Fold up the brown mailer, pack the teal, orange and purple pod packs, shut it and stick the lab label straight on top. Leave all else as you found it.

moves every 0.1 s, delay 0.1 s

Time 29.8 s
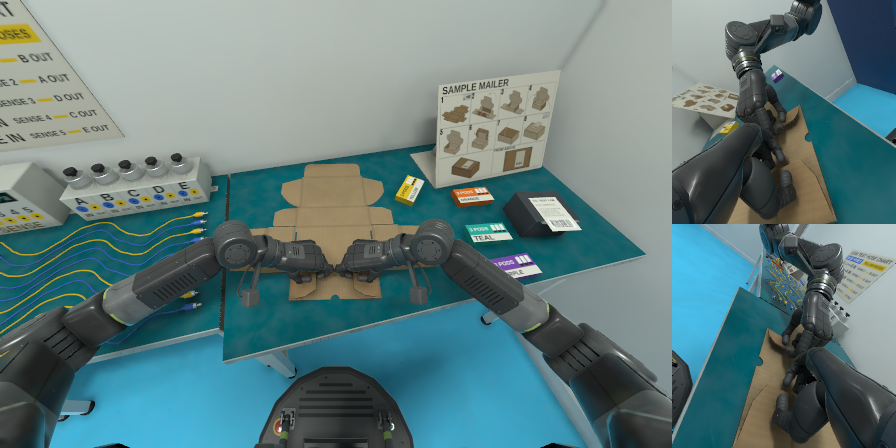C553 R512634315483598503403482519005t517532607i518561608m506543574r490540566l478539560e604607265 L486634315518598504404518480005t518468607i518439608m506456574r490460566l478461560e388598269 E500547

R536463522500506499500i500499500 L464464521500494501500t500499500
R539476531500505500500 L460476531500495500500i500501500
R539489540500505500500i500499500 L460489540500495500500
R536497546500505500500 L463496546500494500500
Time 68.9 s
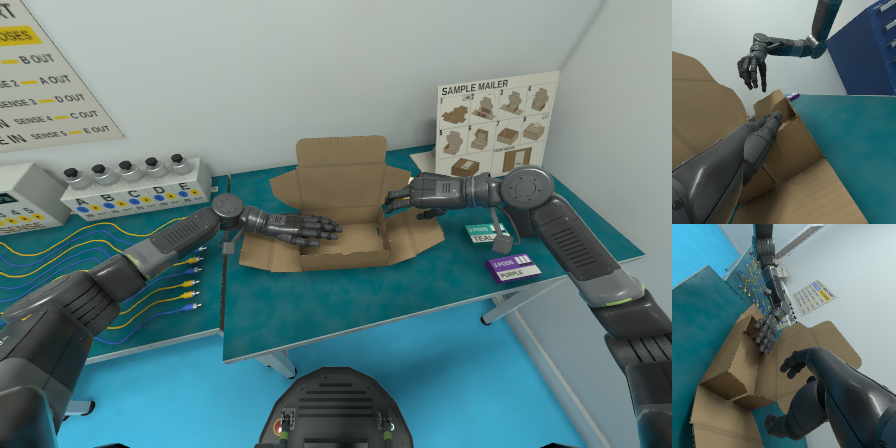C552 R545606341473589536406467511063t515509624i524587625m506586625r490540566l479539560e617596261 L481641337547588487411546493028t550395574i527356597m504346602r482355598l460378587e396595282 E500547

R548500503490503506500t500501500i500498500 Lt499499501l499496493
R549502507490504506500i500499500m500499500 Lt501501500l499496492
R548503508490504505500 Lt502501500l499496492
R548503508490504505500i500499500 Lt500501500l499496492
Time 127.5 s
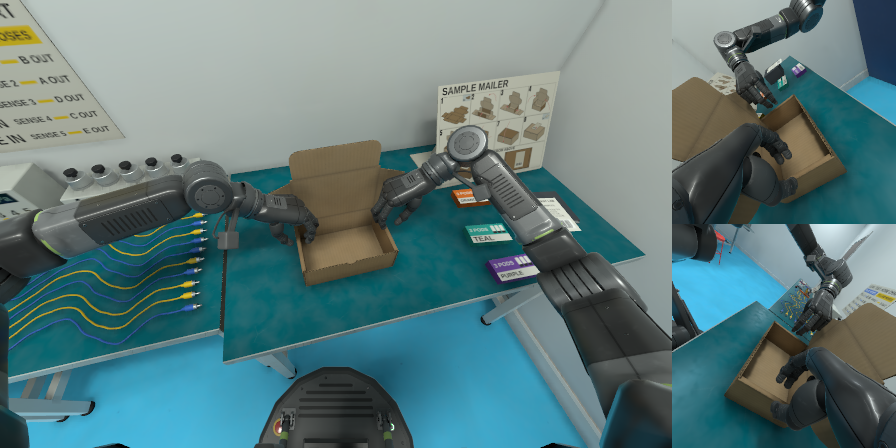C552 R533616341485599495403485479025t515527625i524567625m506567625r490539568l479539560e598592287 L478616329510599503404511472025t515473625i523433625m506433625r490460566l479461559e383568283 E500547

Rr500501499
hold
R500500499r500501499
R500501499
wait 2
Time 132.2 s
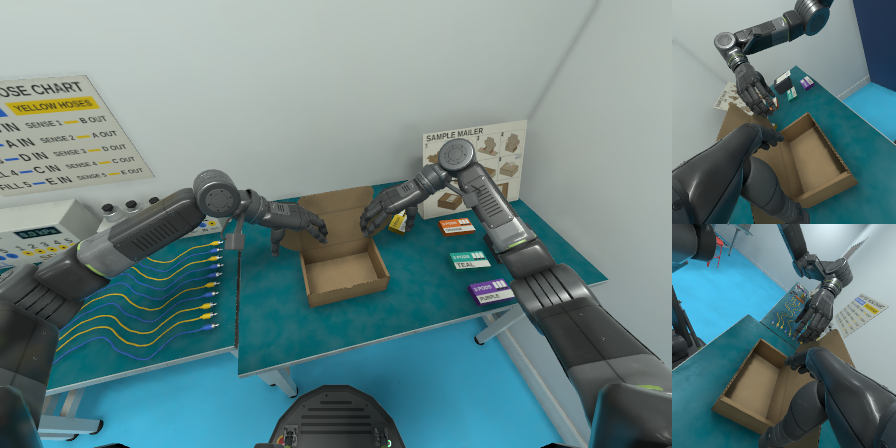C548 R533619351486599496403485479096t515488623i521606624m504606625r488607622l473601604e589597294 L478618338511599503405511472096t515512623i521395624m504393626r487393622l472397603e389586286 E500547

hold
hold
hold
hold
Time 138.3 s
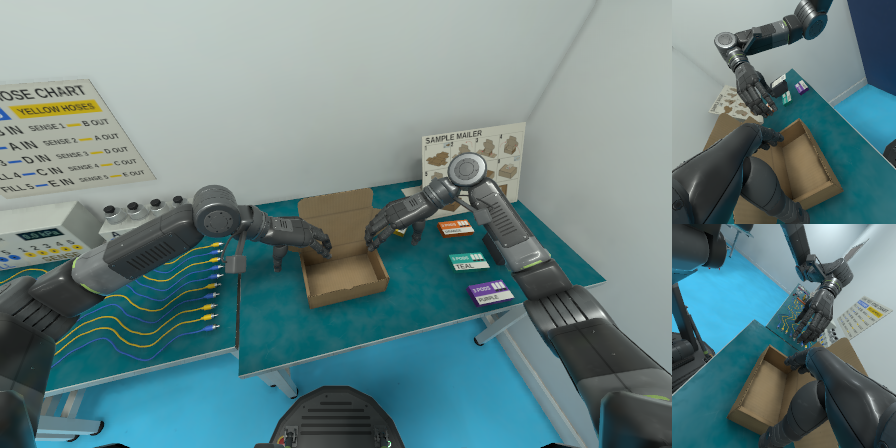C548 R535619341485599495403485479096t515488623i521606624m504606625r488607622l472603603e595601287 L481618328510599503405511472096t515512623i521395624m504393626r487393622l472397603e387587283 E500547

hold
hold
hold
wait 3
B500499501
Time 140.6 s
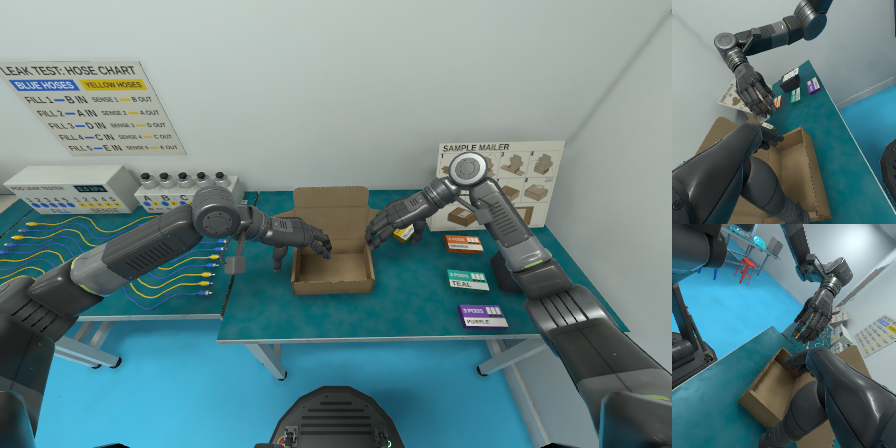C548 R535618341485599495403485480096t515488623i521606624m504606625r488607622l472603603e595601287 L481618328510599504405511472096t515512623i521395624m504393626r487393622l472397603e386587283 E500547

hold
hold
hold
hold
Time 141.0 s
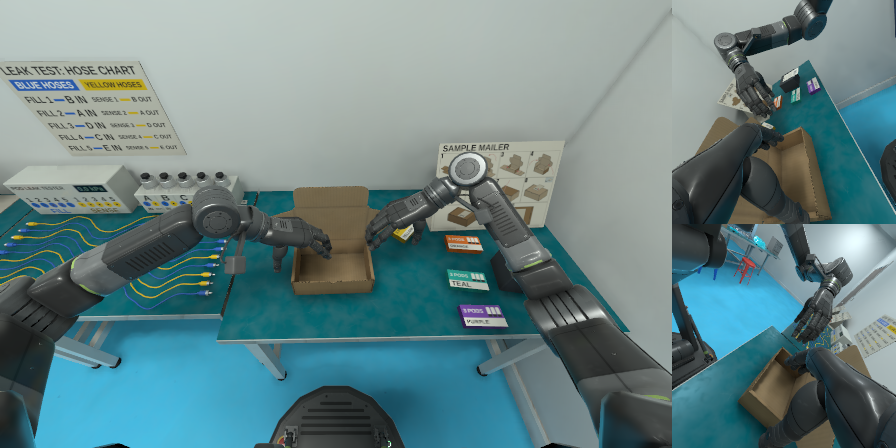C548 R535618341485599495403485480096t515488623i521606624m504606625r488607622l472603603e595601287 L481618328510599504405511472096t515512623i521395624m504393626r487393622l472397603e387587283 E500547

hold
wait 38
R524506499500503500500t500508501i500494501m500497500r500497500l500497501 L476505501500498500500t500492502i500503501m500503500r500503500l500503501
R546513500500507499500t500511501i500492501m500491500r500492500l500496502 L451512502500496501500t500486502i500508501m500509500r500508500l500507504
R553515499499518499500t500509501i500492501m500488500r500489500l500495502 L434516503499489502500t500484501i500512501m500512499r500511500l500510505
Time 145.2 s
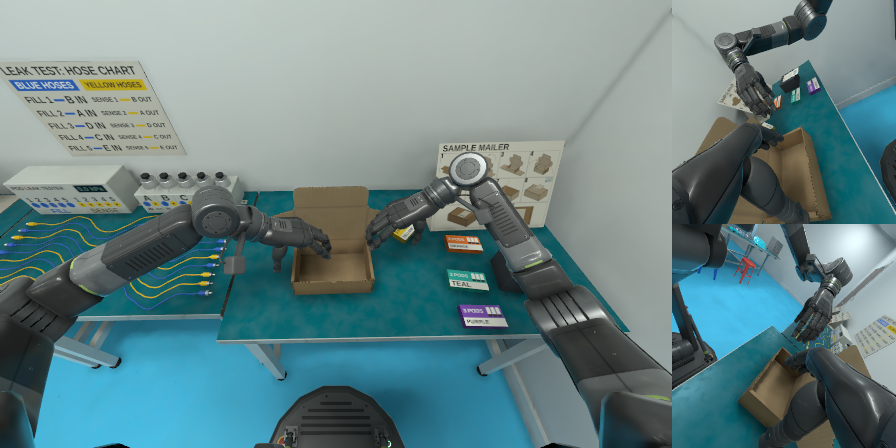C548 R541620341486599496403485482096t515493624i521602625m504605625r488605622l473600604e600601283 L476619328510599504405511471096t515508624i521396625m504395626r487395622l473400605e382585277 E500547

R542512499498527498500i500494500m500495500r500495500l499497501 L434516503498484504500i500512500m500511500r500511500l500505502
R535510499498533497500t500502500i500499500r500496500 L435516504497480504500t500497500i500508500m500510500r500510500l500503501
R534509500498535497500t500501500i500498500m500498500 L435516505497480505500t500499500m500505500r500504500l500502501
R534509500499535497500 L435517505497479505500t500498500i500499500m500499500r500504500l500502501
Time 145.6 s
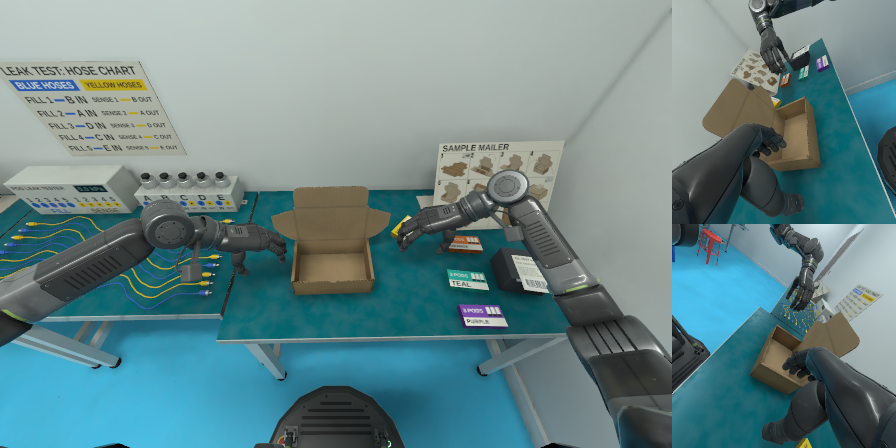C548 R557625341487599498402488517082t515499624i521596625m504597625r488596622l473592608e610602269 L450626330505600502413506451071t515496624i521410626m504409626r487409622l472407608e370578262 E500547

R534510500499535497500 L439515504498481505500t500493500i500501500m500498500r500502500
R534510500498534497500 L459510502499487503500t500499500m500502500
R534510500498534498500 L483503501t500497500m500503500
R534510500498534498500 Lt500503500
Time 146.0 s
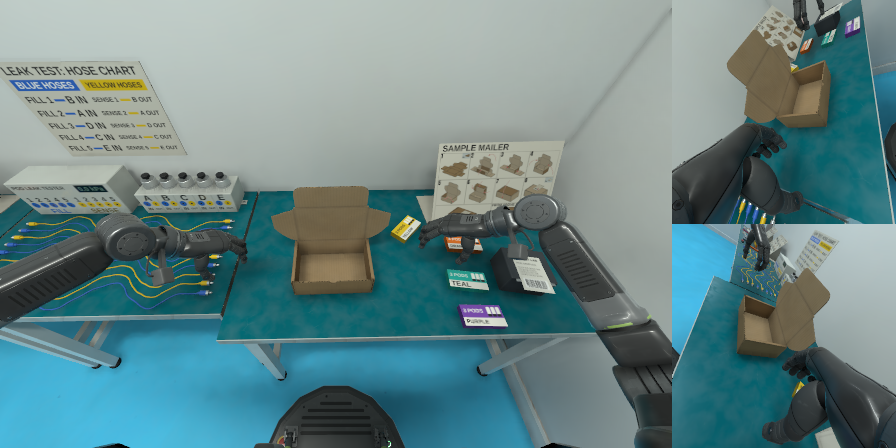C548 R571629342491600501420492560080t515500624i521594625m504594625r488595622l473592608e618601256 L430631332500600500425501434066t515492625i521411626m504410625r487411622l472409609e366572254 E500547

R535510500498535497500
R534510500498535497500
R533510501499535497500e501504480
R532513501498535497500e496509484
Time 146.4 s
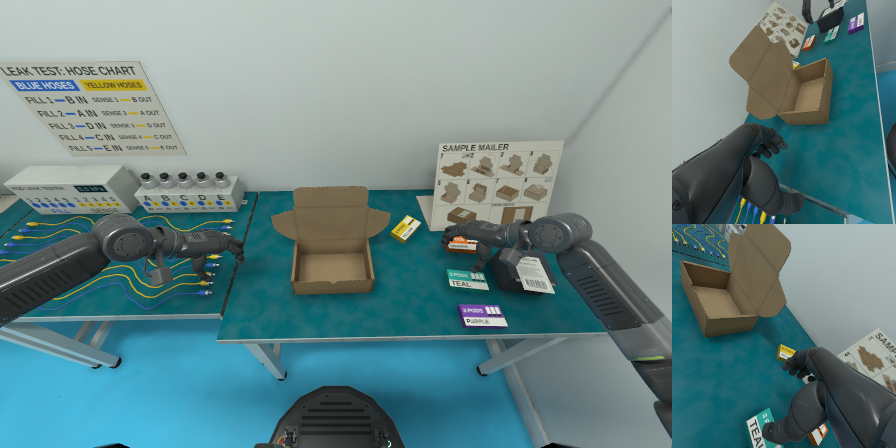C548 R584633341495600502456496590080t515500624i521594625m504594625r488595622l473592608e621601246 L430631332500600501425500434068t515494625i521412626m504411626r487411622l472409609e366572254 E500547

R531515501498534497500e492513489
R527521501498533497500 L500500500
R522526501498531497500
R513531500498521498500
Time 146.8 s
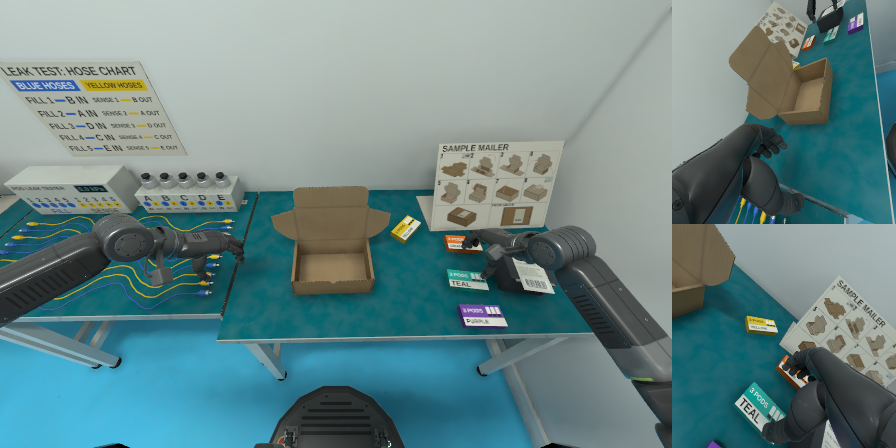C548 R596640342499600501500499600080t515500624i521594625m504594625r488595622l473592608e616606243 L430631332500600501425500434068t515494625i521412626m504411626r487411622l472409609e366572254 E500547

R505531500
R500522499
R499510500
hold
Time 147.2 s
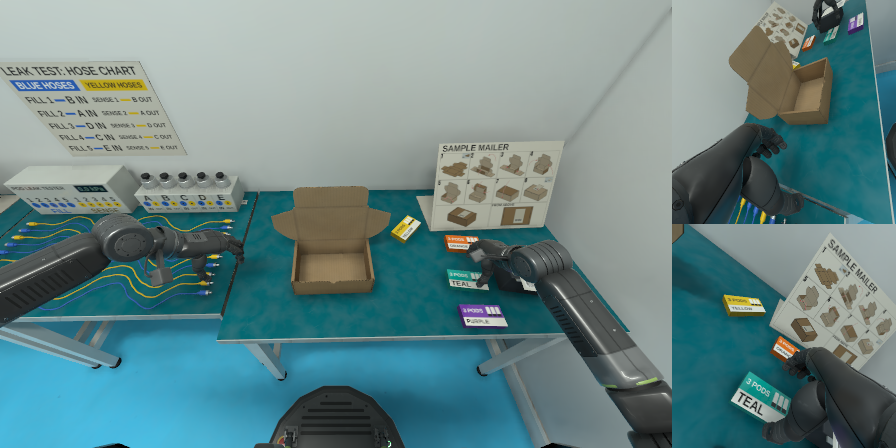C548 R598650342500600500513500599080t515500624i521594625m504594625r488595622l473592608e613610242 L430631332500600501425500434068t515494625i521412626m504411626r487411622l472409609e366572254 E500547

hold
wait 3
R500500501 L500500501
hold
hold
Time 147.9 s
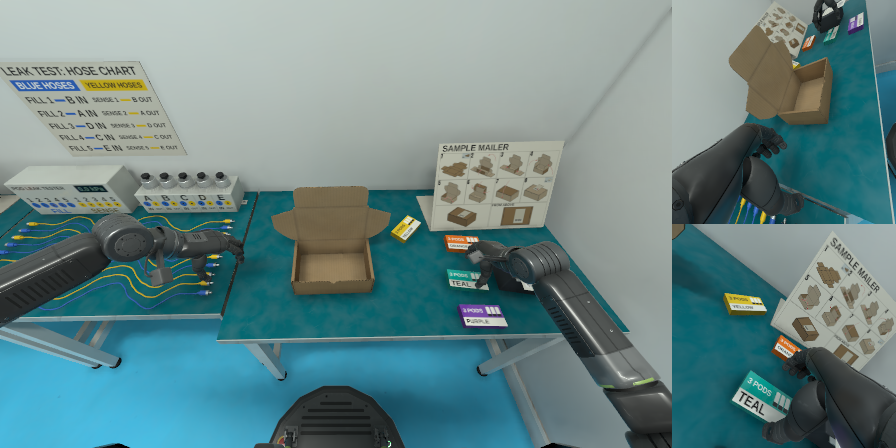C548 R598650342500600500513500599080t515500624i521594625m504594625r488595622l473592608e613610242 L430631332500600501425500434068t515494625i521412626m504411626r487411622l472409609e366573255 E500547

L500499501
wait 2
R499514500
R499527500
R499533500
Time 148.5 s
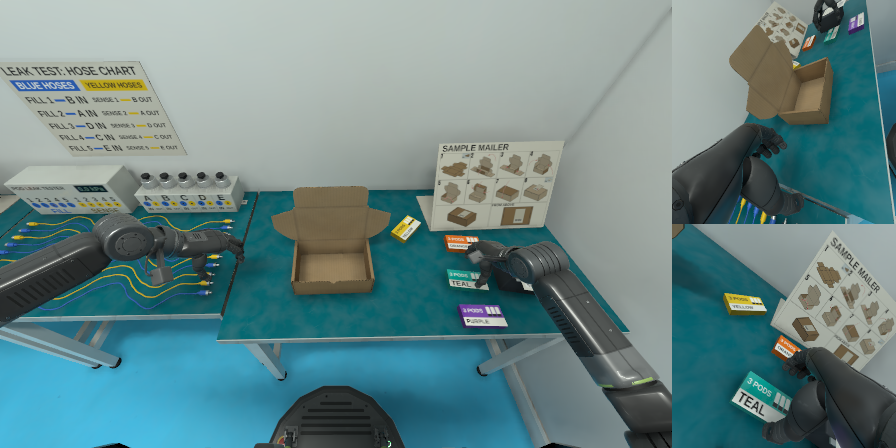C548 R598653342500600500513500599080t515500624i521594625m504594625r488595622l473592608e612612242 L430631332500600501425500434068t515494625i521412626m504411626r487411622l472409609e366573255 E500547

R501526500
R500520500
R500516500
R500509500
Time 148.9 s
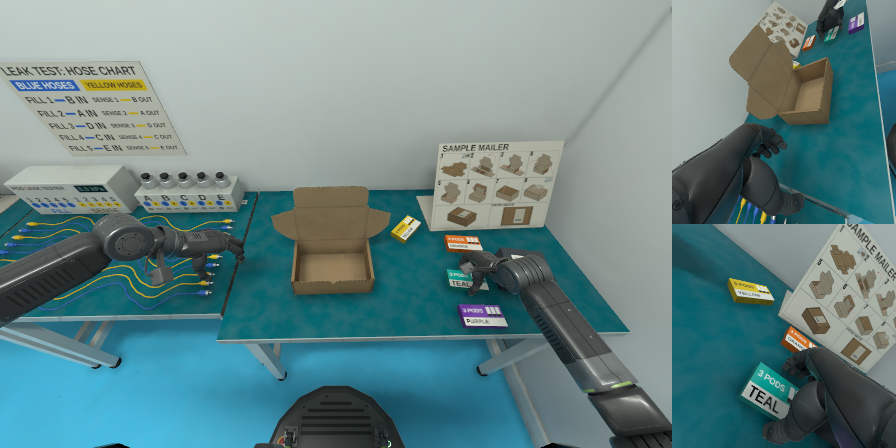C548 R598663342500600500513500599080t515500624i521594625m504594625r488595622l473592608e609614241 L430631332500600501425500434068t515494625i521412626m504411626r487411622l472409609e366573255 E500547

hold
R500500500
hold
hold
Rt500507500i500495500m500494500r500495500l500493501
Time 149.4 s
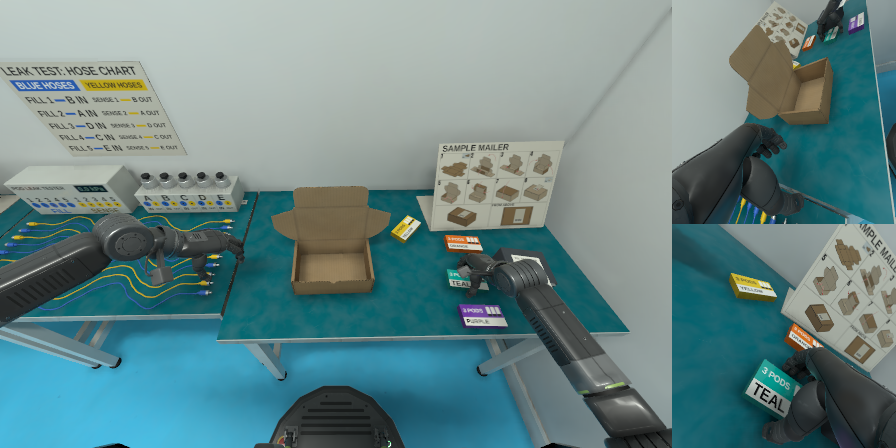C548 R598665342500600500513500599080t515500624i521594625m504594625r488595622l473592608e609615241 L430631332500600501425500434068t515494625i521412626m504411626r487411622l472409609e366573255 E500547

Rt500513500i500489500m500489500r500489500l500488501
Rt500514500i500488500m500488500r500488500l500489500
Rt500512500i500488500m500488500r500488500
Rt500502500i500499500m499500500r500494500l499502499
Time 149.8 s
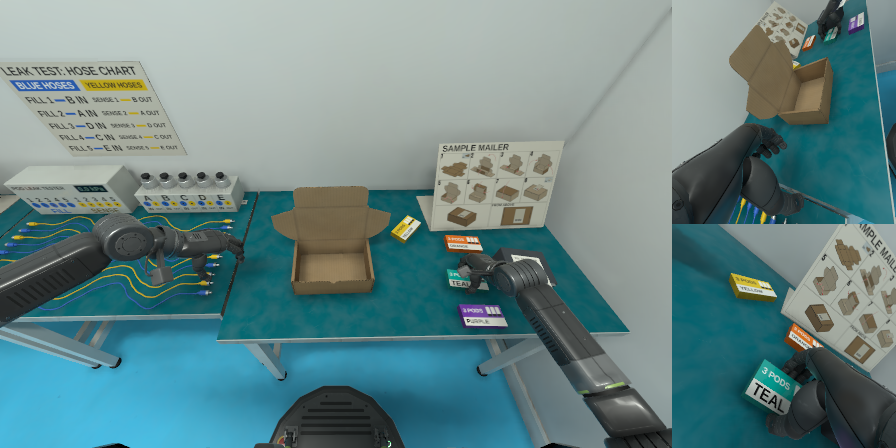C548 R598665342500600500513500599055t515512624i521582625m504582625r488582622l473579609e609615241 L430631332500600501425500434068t515494625i521412626m504411626r487411622l472409609e366573255 E500547

Rt501506500i500499500m500500499l499502500
Rt501513499i500497500m500500499r500499500
Rt501515499i500494500m500497500r500498500
Rt500515498i500492499m500495500
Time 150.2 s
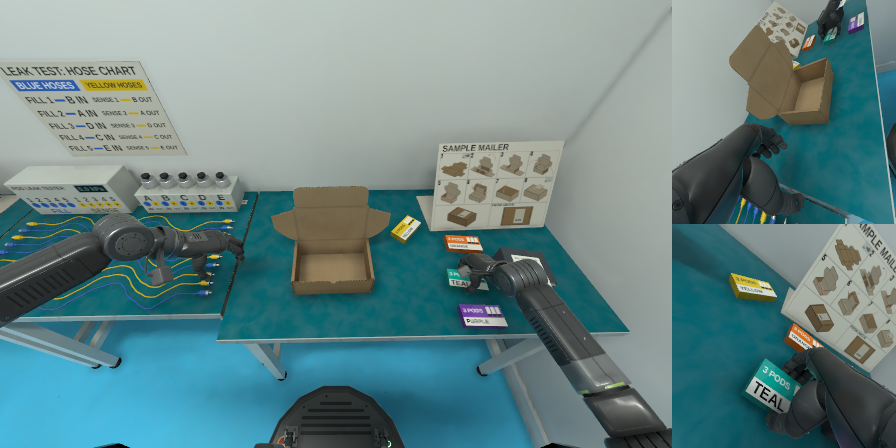C548 R598665342500600500513500599053t516514624i521582626m504583625r488582622l472581609e609615241 L430631332500600501425500434068t515494625i521412626m504411626r487411622l472409609e366573255 E500547

Ri500491499l500498500
R500485500m500495499
R500460500
R494439500501500500500r500497499
R483435499501499500500
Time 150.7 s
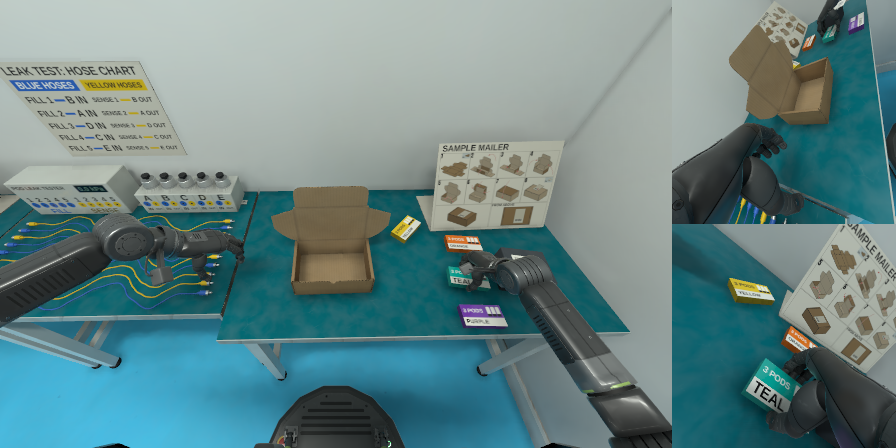C548 R598656342500600500513500599053t516514624i521582625m504582625r488581622l472579609e612611242 L430631332500600500425500434068t515494625i521412626m504411626r487411622l472409609e366573255 E500547

R466445498502498500500
R448462496502497500500
R436478495502497500500
R430486496502496500500
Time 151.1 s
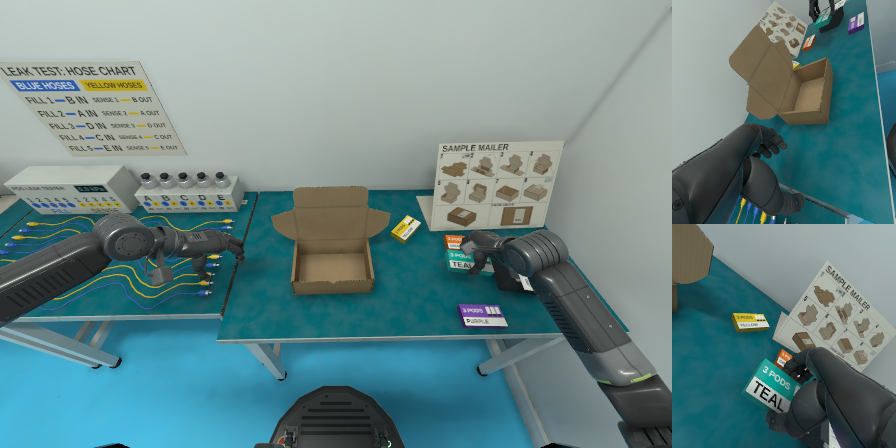C548 R583637341501600503510497599053t516514624i521582625m504581625r487581621l472579609e610613247 L430631332500600501425500434068t515494625i521412626m504411626r487411622l472409609e366573255 E500547

R430491497503496500500
R430494499503496500500
R430497500503497501500
R430499502503497501500
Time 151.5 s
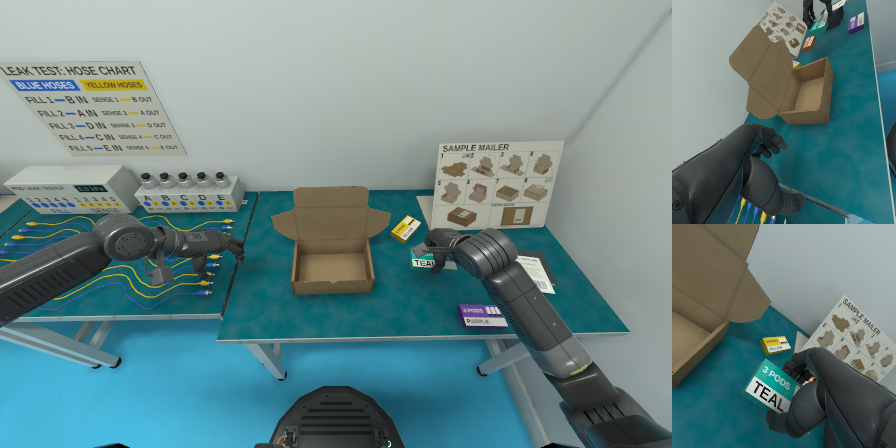C548 R556634340501600507505493600053t516514624i521582625m504581625r487581621l472579609e596620257 L430631332500600500425500434068t515494625i521412626m504411626r487411622l472409609e367573255 E500547

R430501503503496500500
R431501504502496500500
R430500504503496500500e452507523
R430500504503497501500t498514498e453504522
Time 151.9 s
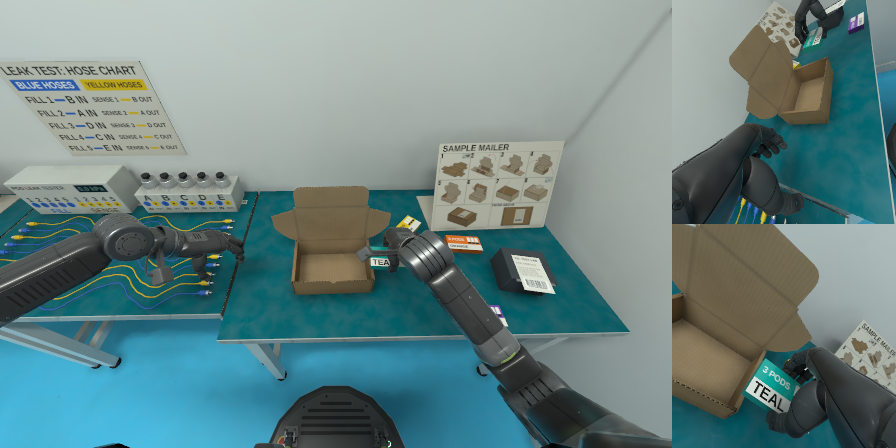C548 R529634342500599510501490599053t516514624i521582625m504581625r487581621l472579609e577625266 L430631332500600500425500434068t515494625i521412626m504411626r487411622l472409609e367573255 E500547

R432502505503497500500e461496526
R436505507502498500500e462494525
R450510510e468494519
R470516514501499501500
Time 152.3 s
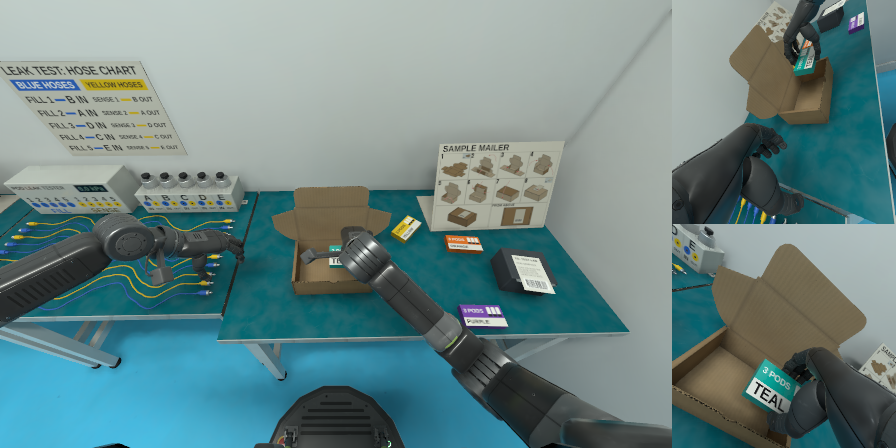C548 R502636345501599514497486599053t514513624i521581625m504581625r487581621l472579609e562624275 L430631332500600501425500434068t515494625i521412626m504411626r487411622l472409609e367573255 E500547

R490515514
hold
R502502502500500501500
hold
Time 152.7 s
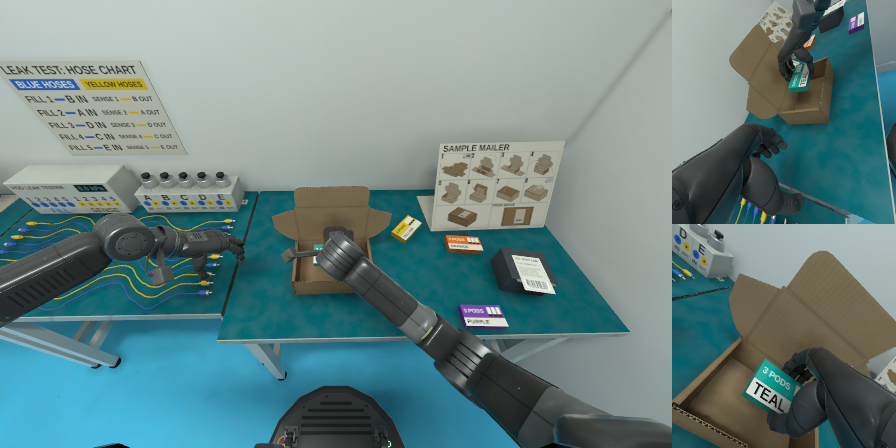C548 R497641349500599514497486599053t514513624i521581625m504581625r487581621l472579609e560623276 L430631332500600500425500434068t515494625i521412626m504411626r487411622l472409609e367573254 E500547

Rt501515499 L501499499
hold
hold
hold
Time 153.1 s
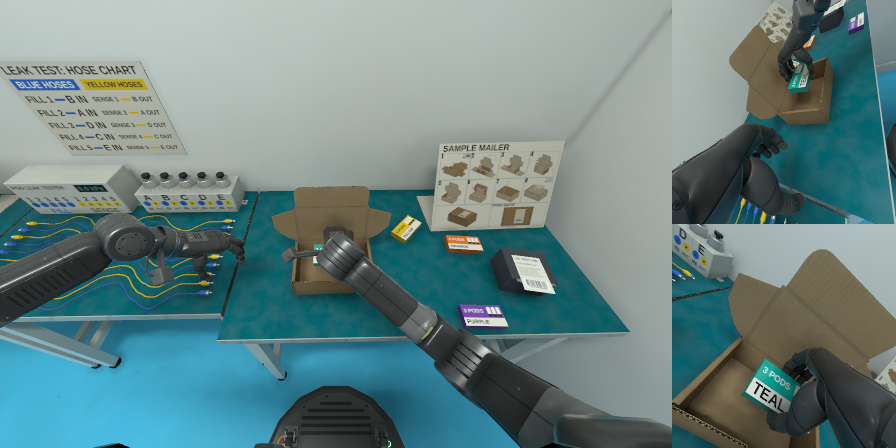C548 R497641349500599514497486599053t515513625i521581625m504581625r487581621l472579609e560623276 L431631332500600500425500434068t515494625i521412626m504411626r487411622l472409609e367573255 E500547

R502498499
hold
R502499500
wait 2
R501515500495500500500
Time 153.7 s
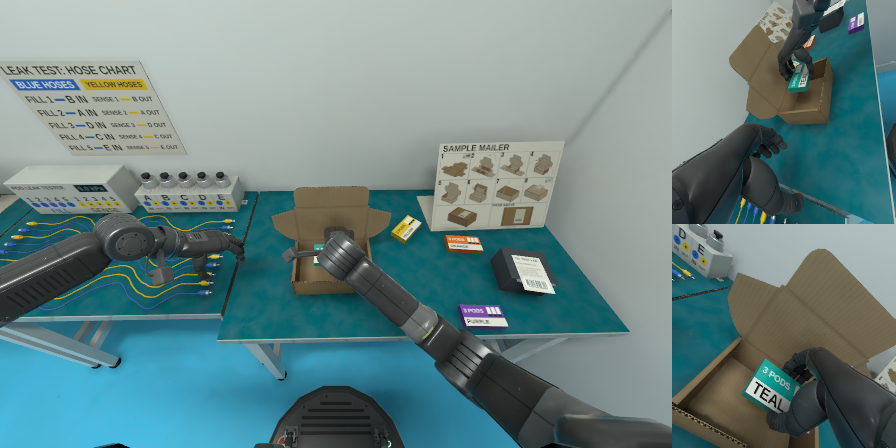C548 R498641349500599514497486599053t515513625i521581625m504581625r487581621l472579609e560623276 L431631332500600500425500434068t515494625i521412626m504411626r487411622l472409609e367573255 E500547

R501531501490500499500
R501541501488500499500
R501538501492500500500
R501533500496500500500
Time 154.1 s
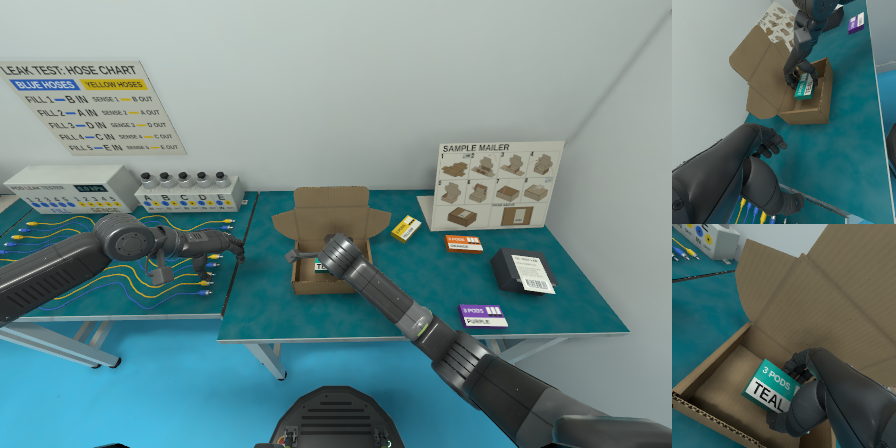C548 R498654349501600501497499600053t515513625i521581625m504581625r487581621l472579609e559624275 L431631332500600500425500434068t515494625i521412626m504411626r487411622l472409609e367573254 E500547

R502526500
R501520500
R501516499
R501509499
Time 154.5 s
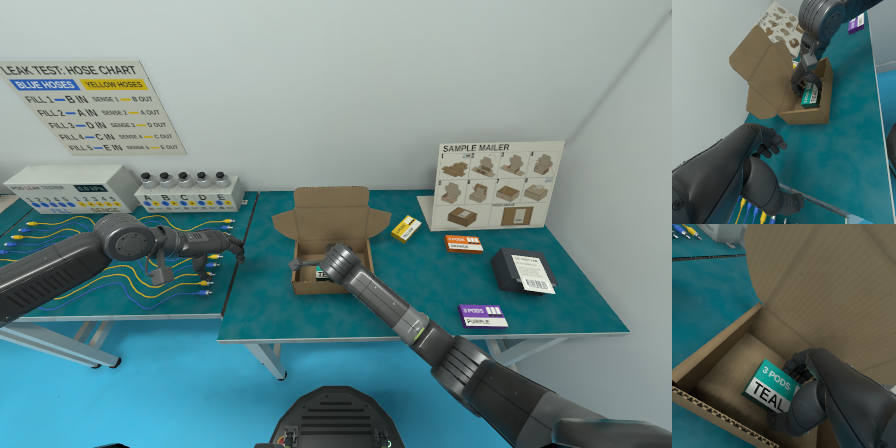C548 R498663349501600500497500600053t515513625i521581625m504581625r487581621l472579609e558625273 L431631332500600500425500434068t515494625i521412626m504411626r487411622l472409609e367573255 E500547

hold
hold
R501500500
hold
Rt500507499i500496500m500498500r500499500
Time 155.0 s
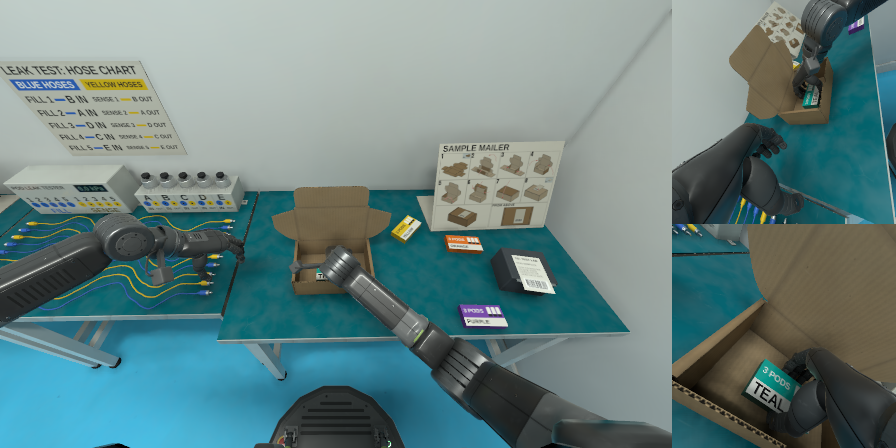C548 R498664349501600500497500600053t515513625i521581625m504581625r487581621l472579609e558625272 L431631332500600500425500434068t515494625i521412626m504411626r487411622l472409609e367573255 E500547

Rt500501500i500500501m500499500r500499500
Rt500499500i500501500m500501500r500501500l500501500
Rt500499500i500502500m500502500r500502500l500502500
Rt500498500i500502499m500503500r500503500l500503500
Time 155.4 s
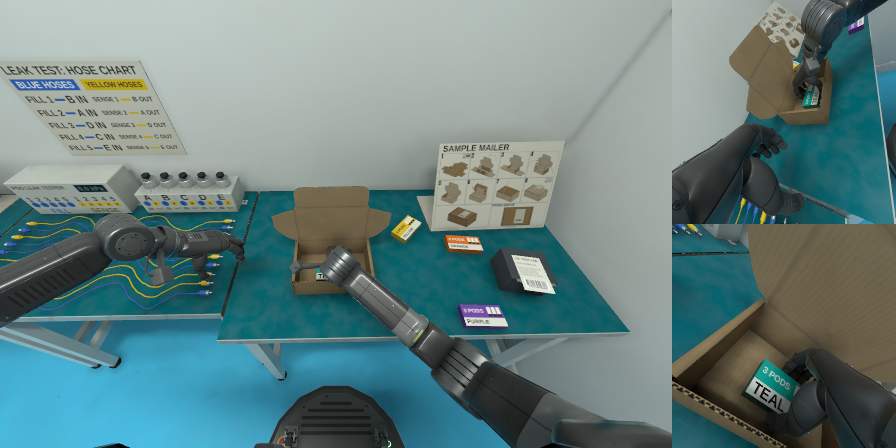C548 R498664349501600500497500600057t515511625i521583626m504583625r487583621l472580609e558625272 L431631332500600500425500434068t515494625i521412626m504411626r487411622l472409609e367573255 E500547

Rt500498500i500503500m500503500r500503500l500504500
Rt500491500i500508500m500508500r500508500l501509500
Rt500488500i500510500m500510500r500511500l501512498
Rt500491500l501508498
Rl500505498
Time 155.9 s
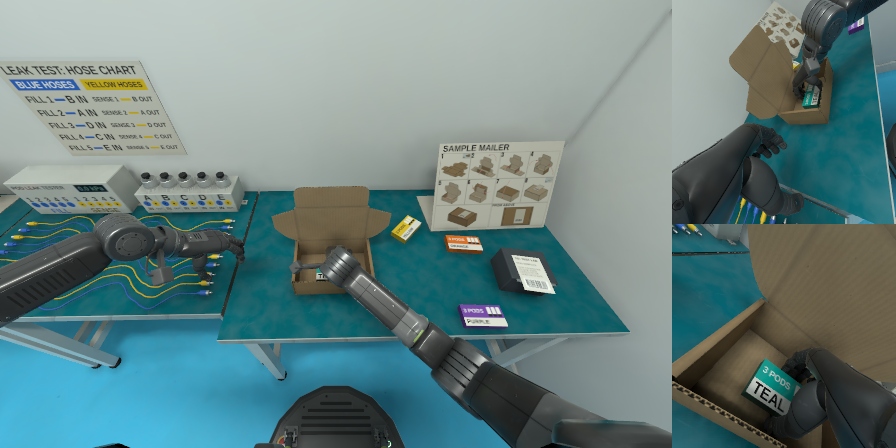C548 R498664349501600500497500600076t515501625i521592625m504592625r487592621l473592608e558625272 L431631332500600500425500434068t515494625i521412626m504411626r487411622l472409609e367573255 E500547

hold
hold
R501485499
R501459497e502494511
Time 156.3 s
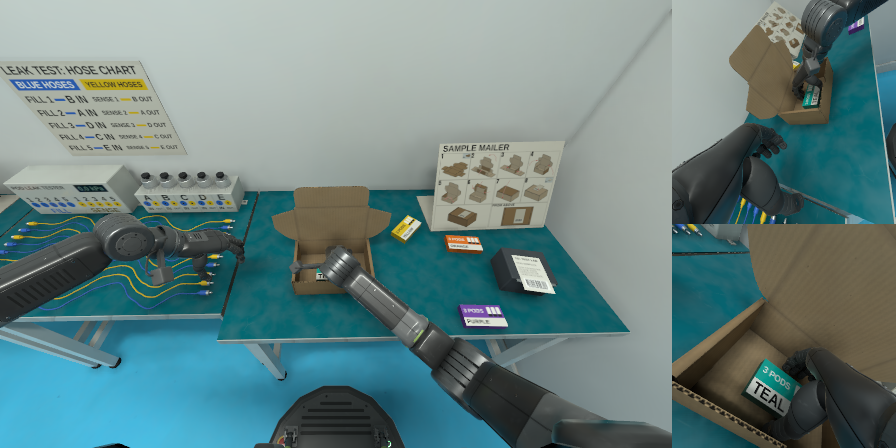C548 R498664349501600500497500600080t515499625i521594625m504594625r487595621l473594607e558625272 L431631332500600500425500434068t515494625i521412626m504411626r487411622l472409609e367573255 E500547

R505438496
R513432494
R529443493499501500500e522488516
R548459491499502500500e542488510
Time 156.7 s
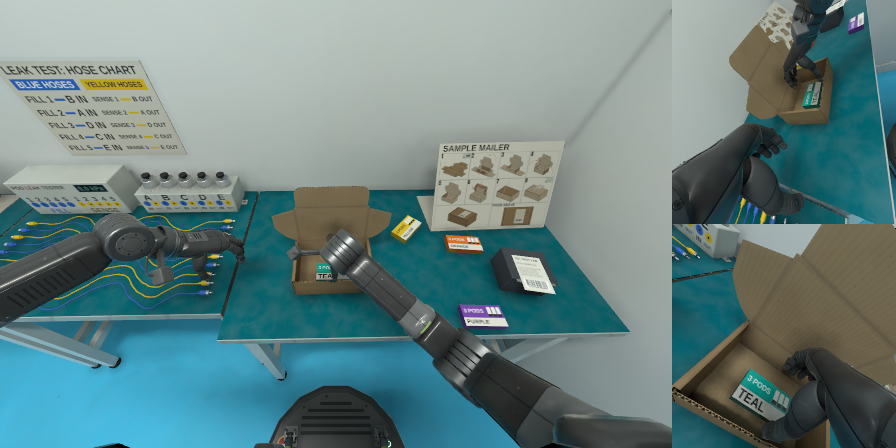C548 R501642347500600501497499600080t515499625i521594625m504594625r487595621l473594607e562622278 L431631332500600500425500434068t515494625i521412626m504411626r487411622l472409609e367573255 E500547

R565478492e555492497
R571490492499502500500e555496483
R572496491499502500500e555495475
R572498491500502500500e554492472
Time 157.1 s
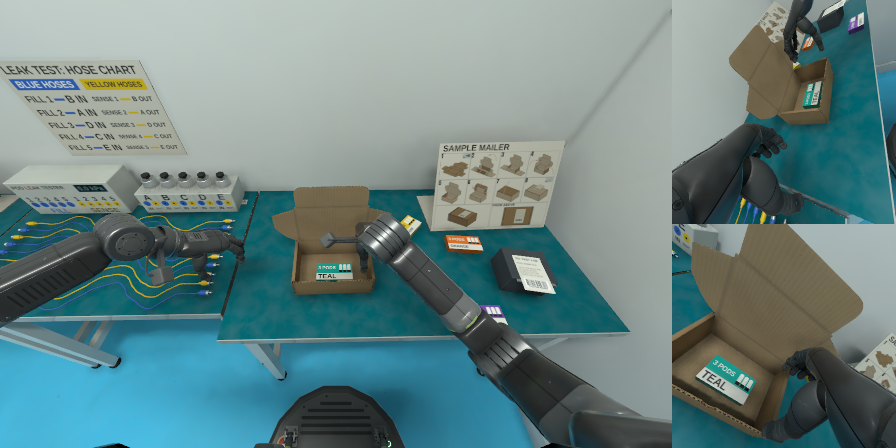C548 R524634344500600500500500600080t515499625i521594625m504595625r487595621l473594607e583619273 L431631332500600500425500434068t515494625i521412626m504411626r487411622l472409609e367573254 E500547

R571498493500502500500
R572498495500502500500e546490467
R571498501500502500500
R569501510500502500500
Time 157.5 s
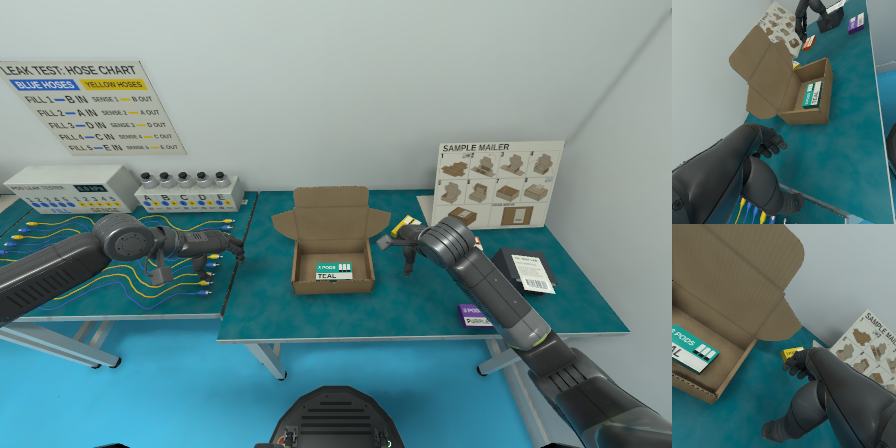C548 R551633342500600500502500600080t515499625i521594625m504595625r487595621l473594607e601615261 L430631332500600500425500434068t515494625i521412626m504411626r487411622l472409609e367573254 E500547

R567502522500503499500
R562504533
R559504541500502500500
R556504544500502500500
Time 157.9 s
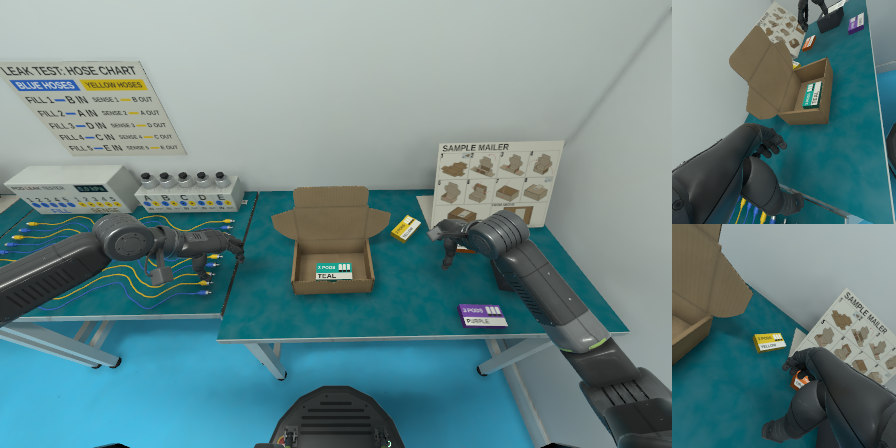C548 R576635351500600500505500600080t515499625i521594625m504595625r487595621l473594607e610608260 L430631332500600501425500434068t515494625i521412626m504411626r487411622l472409609e366573255 E500547

R555504545500502500500
R555504545500502500500
R551511542501502500500
R544521536
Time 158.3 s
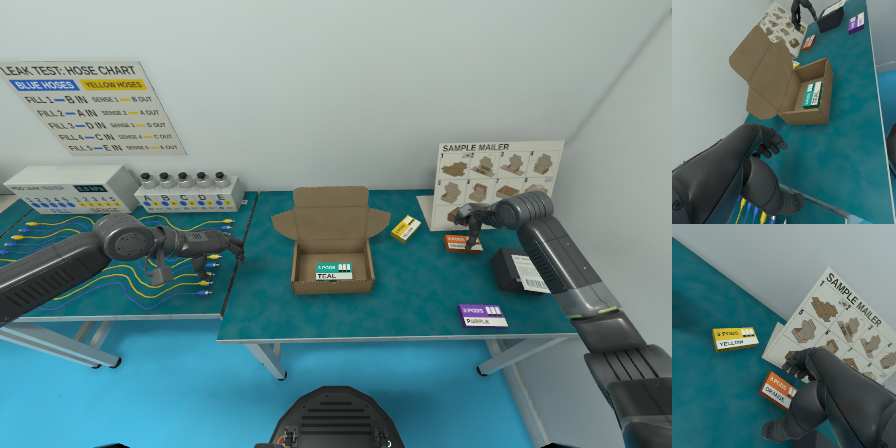C548 R598636368499600499507501600080t515499625i521594625m504595625r487595621l473594607e609603270 L430631332500600501425500434068t515494625i521412626m504411626r487411622l472409609e366573254 E500547

R531531525501501499500
R515532513
R503526503
R498514499
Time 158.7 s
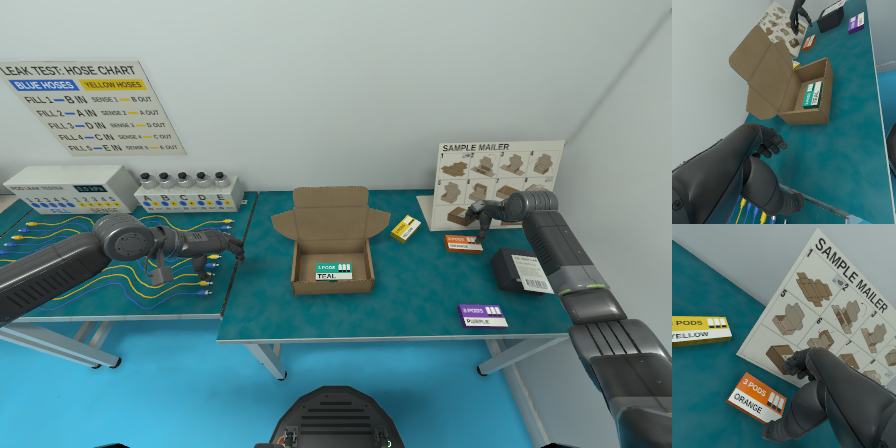C548 R609647376499600500509500600080t515499625i521594625m504595625r487595621l473594607e606603274 L430631332500600500425500434068t515494625i521412626m504411626r487411622l472409609e366573254 E500547

hold
hold
hold
hold
